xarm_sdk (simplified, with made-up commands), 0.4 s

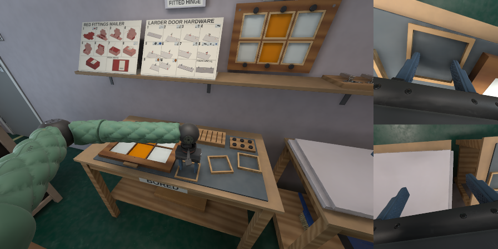R 485 -560 286, 0 0 -100, 0 100 0, 110. L 599 47 27, 0 0 -100, 13 99 0, 60. Base. Head 6 32. Camera 148 6 566, 84 9 -54, 10 -99 0
right.set_servo_cartesian([484.8, -559.7, 286.2, 180.0, -0.1, -180.0])
right.set_gripper_position(850)
left.set_servo_cartesian([598.8, 46.9, 26.7, 179.8, -0.1, 172.4])
left.set_gripper_position(461)
base.move(0.0, 0.0, 0.0)
head.move(5.9, 32.0)

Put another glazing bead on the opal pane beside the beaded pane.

right.set_servo_cartesian([484.7, -559.8, 286.1, 179.9, -0.1, -180.0])
left.set_servo_cartesian([598.0, 46.5, 22.7, 180.1, 0.4, 172.4])
left.set_gripper_position(585)
base.move(0.0, 0.1, 0.0)
